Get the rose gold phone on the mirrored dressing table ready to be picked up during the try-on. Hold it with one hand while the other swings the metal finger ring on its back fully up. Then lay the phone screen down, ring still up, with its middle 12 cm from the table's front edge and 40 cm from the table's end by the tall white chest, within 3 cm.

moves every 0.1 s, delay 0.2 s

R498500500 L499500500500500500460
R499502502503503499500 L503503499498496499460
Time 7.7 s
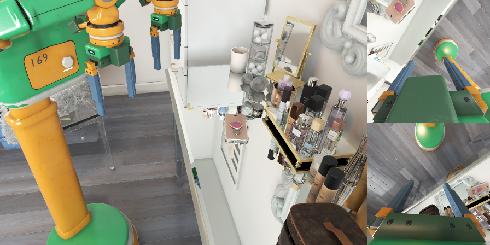C537 R463587384500600500560500580080e421536356 L487591446500600499441499419080e467535493

R501505506509507499500 L510508499496490498460
R503508512515512498500 L520515498493482497460
R506511516521516497500 L528521497490475495470
R507512518524519496500 L533524496489471494500
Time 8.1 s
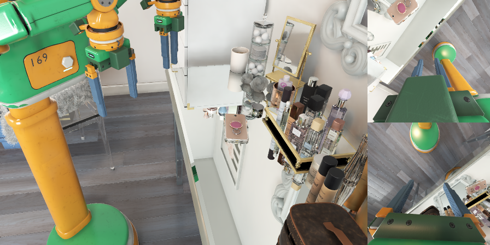C537 R463589386501600508565493575080e421538354 L491593445502600495449496414020e467536494

R508512519526521497500 L535525496488469493500
R508511519527521497500 L537525497488468493500
R508510519527521496500 L537525496487468493500
R509510518527521496500 L537525498488468493500
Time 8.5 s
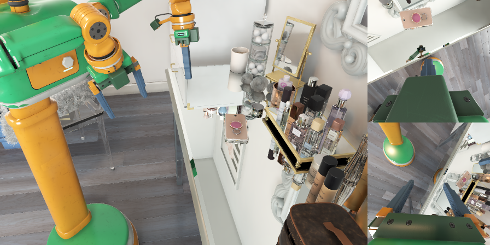C537 R468595394515588544584465542080e415549342 L507605444515597480494481402000e469550498

R509510517527521496500 L538525498488468493500
R510509516527521496500 L538525499487468493500
R510509516527521496500 L538525499487468493500
R511509515526521496500e485527496 L538524499487468493500
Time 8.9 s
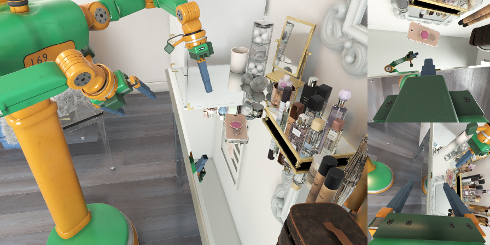C537 R472600402537565566588452498080e407563335 L524616443533591475535463414000e471557498

R511509514526521497500e489523499 L538524500488467493500
R510508512526520497500e490530503 L537523501488469493500
R508506512525518496500e485550511 L534521500489471493500
R507504512524517496500e479566524 L532520501489472494500
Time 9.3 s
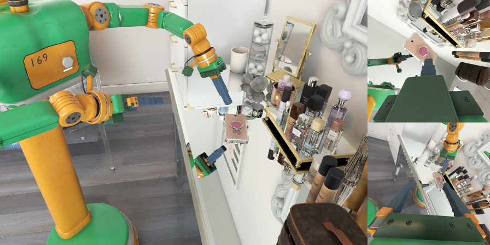C537 R478604407561537570578456455080e401574334 L540627444551583479564447445000e473575493

R508505509523518496500e474569538 L531519501489472494500
R508507505520518497500 L529518502490474494500
R506507502516514498500 L522515501493480495500
R503505501511509499500 L514509501495487497500
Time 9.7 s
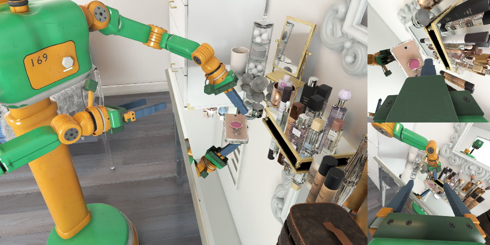C537 R481607411577514562563470428080e394595343 L552635444562578488574437477000e474585485

R501503501505505499500 L506504500498493498500
hold
hold
R498500500
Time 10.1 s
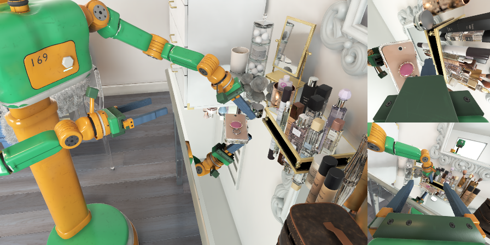C537 R482609412584505554554479418080e387607356 L557639444566575494574434493000e475591477

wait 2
R498500500 L498498501
R497500500
L498499500
hold
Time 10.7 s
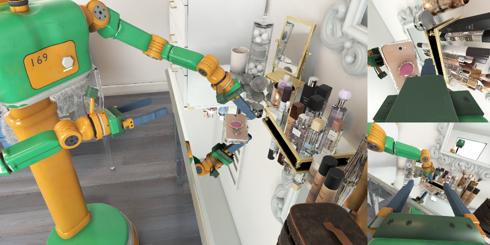C537 R482609412584505554554479418080e387607356 L557638445566575494574433493000e475591477

hold
L499505493
L499512487
L499516489
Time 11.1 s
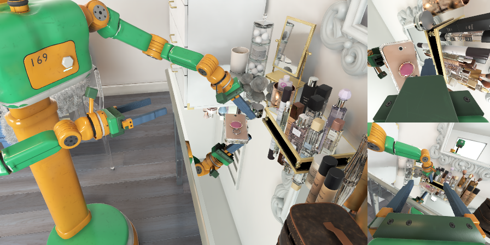C537 R482609412584505554554479418080e387607356 L557639444566575494574433493000e475591476

L496515496500499501500
L488510501500499506500
L480504502501500511500
L475501502501500515500
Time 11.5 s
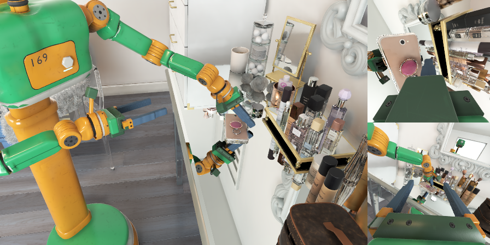C537 R482609412584505554554479418080e387607356 L555646441564577495577436494000e475594473

L472501503502500517500
L471502503502500518500
L471502503502500518500
L474501502501500516500
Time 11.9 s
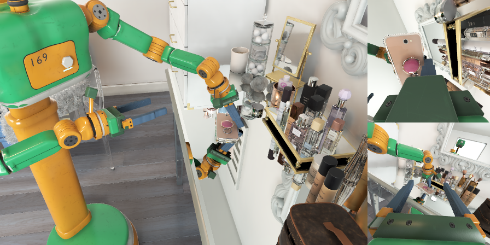C537 R482609412584505554554479418080e387607356 L546646442548588496588452493000e476592474

L479499502501500513500
L488491502501500508500
L494482501500500504540
L492482501497500506540
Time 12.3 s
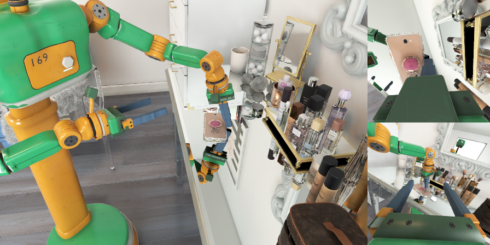C537 R482609412584505554554479418080e387607356 L537646443528596497595471492000e477590473

L485488503495501511540
L480494504494501514540
L478499504493501514539
L479500503493501513500
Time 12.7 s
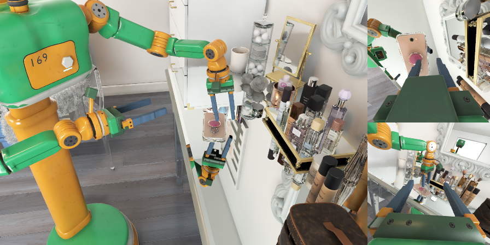C537 R482609412584505554554479418080e387607356 L532639444515599491599485492062e479587475

L481500502494501512500
L488500501
L495500500499500503500
hold
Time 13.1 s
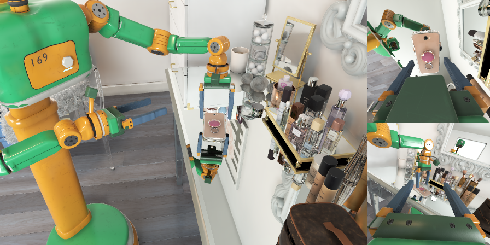C537 R482609412584505554554479418080e387607356 L525640445500598482600499492080e479586476

hold
L499505500
L500510500
L500512500
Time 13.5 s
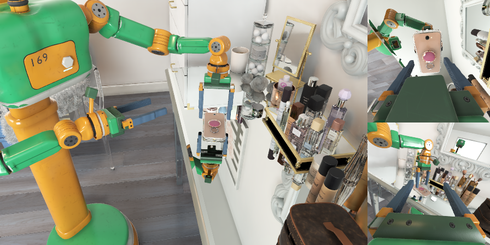C537 R482609412584505554554479418080e387607356 L525640444498598482600500492080e479586475

L499510500
L499509500
L499509500
hold
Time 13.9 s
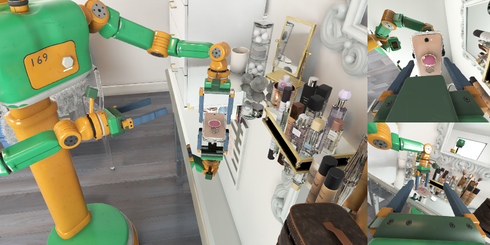C537 R482609412584505554554479418080e387607356 L525645445498598482600500492080e479587474

hold
hold
L498500500501500499460
L498500500500500500460
L499499500500500500460
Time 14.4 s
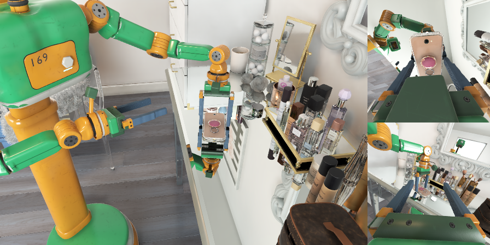C537 R482609412584505554554479418080e387607356 L525647445498598482600500492080e479588474

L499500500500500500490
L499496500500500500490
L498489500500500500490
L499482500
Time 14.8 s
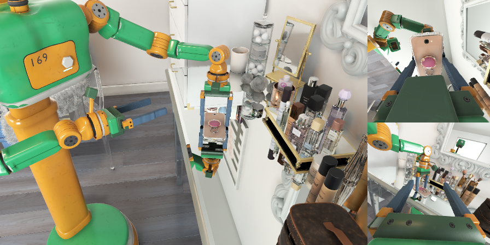C537 R482609412584505554554479418080e387607356 L525647445499598483600500492072e479588474

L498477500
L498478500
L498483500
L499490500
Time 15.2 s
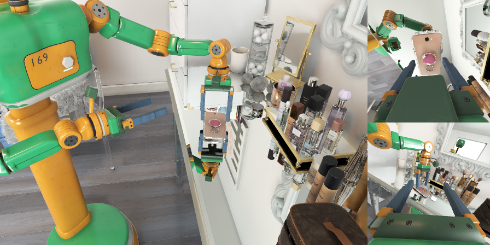C537 R482609412584505554554479418080e386607356 L525639445499598483600500492073e479586475

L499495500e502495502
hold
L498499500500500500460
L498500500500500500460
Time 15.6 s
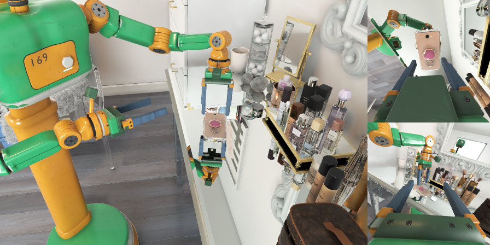C537 R482609412584505554554479418080e387608356 L525636445498599483600500492062e480584476

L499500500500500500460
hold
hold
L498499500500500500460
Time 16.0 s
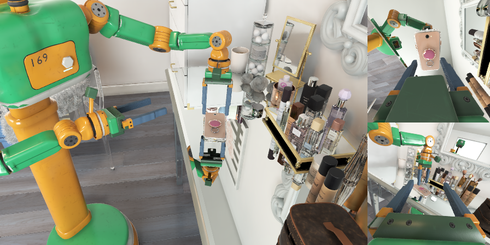C537 R482609412584505554554479418080e387608356 L525636445498598483600500492050e480584476

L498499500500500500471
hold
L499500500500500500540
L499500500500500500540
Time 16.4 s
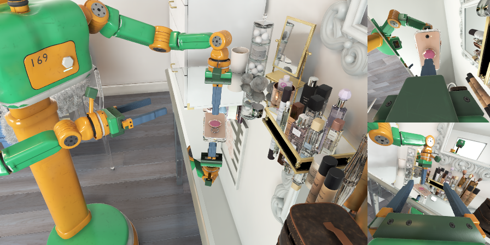C537 R482609412584505554554479418080e387608356 L525636445498598483600501492000e480584476

L499500500500500500540
L498499500500500499540
L498499500500500499539
hold
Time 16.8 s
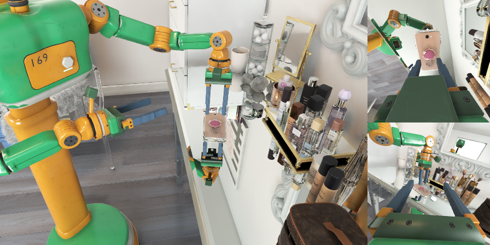C537 R482609412584505554554479418080e387608356 L525636445498598483600501492051e480584476

hold
hold
L499502499
L499507499
L499512500
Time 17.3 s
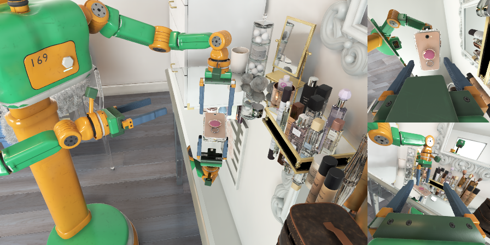C537 R482609412584505554554479418080e387608356 L525636445499598483600500492080e480584476

L499515500
L499514499
L499513499
L499511500
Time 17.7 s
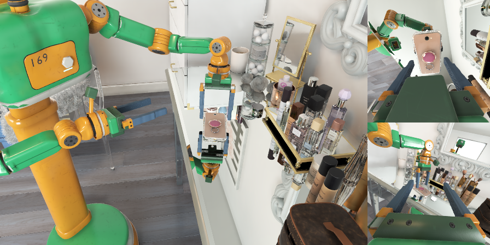C537 R482609412584505554554479418080e387608356 L526642445498598483600500492080e479586475

L499511500
L499509500
hold
hold
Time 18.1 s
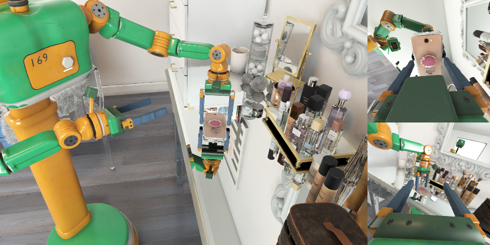C537 R482609412584505554554479418080e387608356 L526647445498598483600500492080e479587474

L498499500500500500460
L498499500500500500460
L499499500500500500460
L499499500500500500490
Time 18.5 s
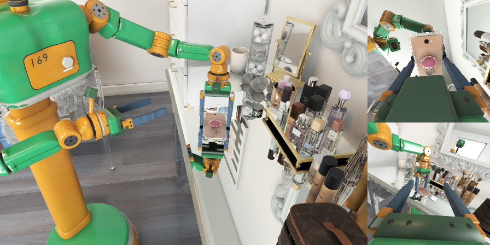C537 R482609412584505554554479418080e387608356 L526647445498598483600500492072e479588474

L498499500500500500490
L498494500500500499490
L499487500
L498480500
L498476499
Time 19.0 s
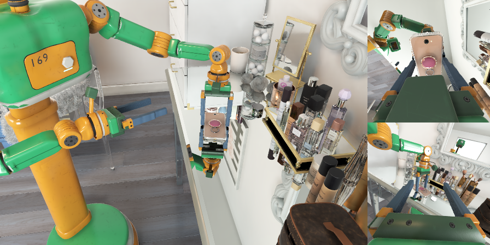C537 R482609412584505554554479418080e387608356 L526646445499599483600500492072e479587475

L498478500
L499484500
L498491500
hold
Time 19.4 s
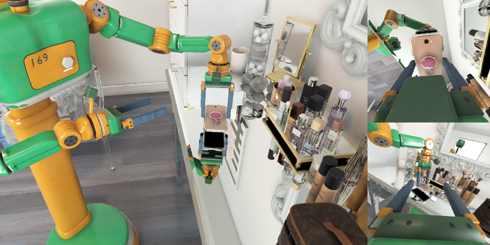C537 R482609412584505554554479418080e386608356 L526638445499599483600499492072e480585476

hold
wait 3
L499499499
hold
hold
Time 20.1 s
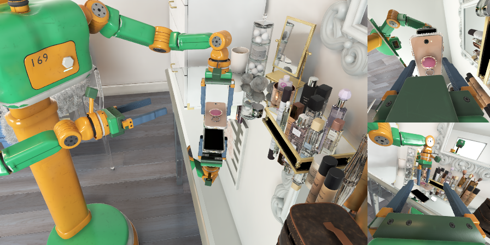C537 R482609412584505554554479418080e386608356 L526636445499598483600500492072e480584476

hold
R502501502 L494496496499505499500
R506502504 L490493492498512498500
R510503506 L486489488498519496500
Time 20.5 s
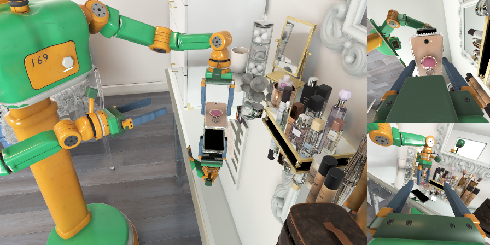C537 R482609412584505554554479418080e386608356 L526636444499598483600500491072e480584476

R512503507 L484487485497523495500
R513504508 L482486482497525495500
R514505508 L481486482497526495500
R514505509 L481485482496527495500
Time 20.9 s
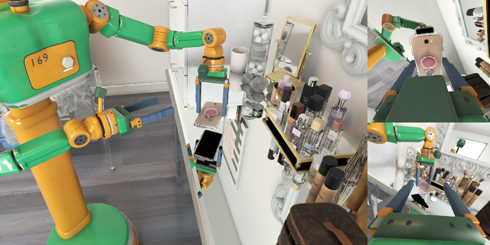C537 R488611416584505554554479418080e393608359 L519631438500598479591491459072e479585479

R514504509 L482485482496527496500
R513504508 L482486483497525496500
R511504506 L484488485497522496500e502495501
R508502504 L487490488497517497500e502493503
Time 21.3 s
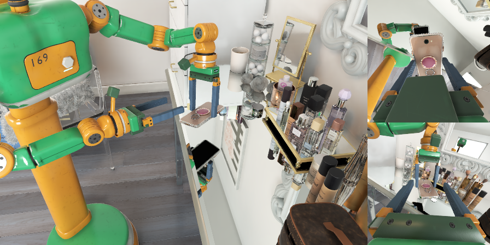C537 R494612419584505554554479418080e398608362 L513626431499597476572484432072e479584479

R505501503 L491493492498512498500e502494502
R502501502 L495496496499506499500
hold
hold
